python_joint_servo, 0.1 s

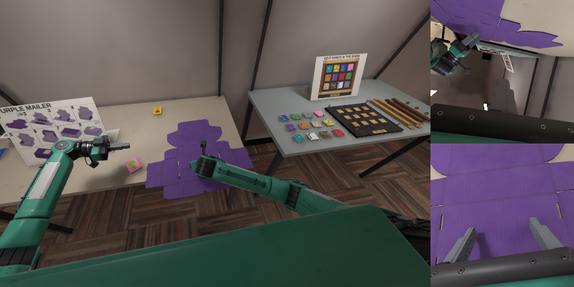R joints 30 18 -63 109 1 -85 59, 552 -11 808, 63 7 -77, 11 -99 1, 90. L joints 24 43 -13 79 118 -80 100, 616 322 930, 17 -95 -25, 98 18 -1, 0. Torso joints 661. Base. Camera 132 -11 1447, 63 -11 -77, -17 -99 0
right.servo_j([0.529, 0.319, -1.095, 1.897, 0.025, -1.479, 1.032])
right.gripper.move(0.090)
left.servo_j([0.410, 0.745, -0.227, 1.382, 2.065, -1.391, 1.752])
left.gripper.move(0.000)
torso.move(0.661)
base.move(0.000, 0.000, 0.000)

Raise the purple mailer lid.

right.servo_j([0.485, 0.335, -1.130, 1.989, -0.022, -1.564, 1.083])
left.servo_j([0.491, 0.656, -0.291, 1.252, 2.007, -1.381, 1.696])
